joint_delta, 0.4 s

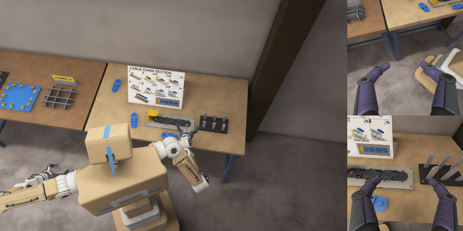R joints -44 19 12 127 15 -39 118, 285 -492 137, 72 -40 -57, -49 -87 0, 109, tips 0 -63 146, 0 62 147. L joints 4 104 -60 128 4 4 150, 279 363 190, 48 -50 -72, -72 -70 0, 68, tips 0 43 146, 0 -42 147. Torso joints 666. Base. Camera -540 -95 1895, 47 -17 -87, -36 -93 -1

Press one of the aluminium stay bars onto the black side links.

R491531541321464693587476t500510500i500483500 L500500500500500500500501t500501500i500500500 B500500500
